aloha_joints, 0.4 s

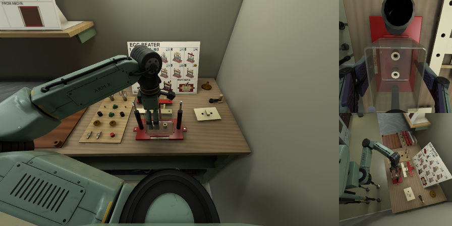R joints -81 106 67 129 -117 -97 -144, 550 65 92, 0 0 -100, 100 1 0, 84. Torso joints 597. Base. Head 0 48. Camera 235 0 475, 67 0 -74, 0 -100 0
[-1.407, 1.851, 1.164, 2.256, -2.047, -1.691, -2.521, 0.70, 0.597, 0.000, 0.000, 0.000, -0.001, 0.839]

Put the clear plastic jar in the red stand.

[-1.407, 1.850, 1.166, 2.257, -2.044, -1.690, -2.521, 0.84, 0.597, 0.000, 0.000, 0.000, 0.000, 0.839]
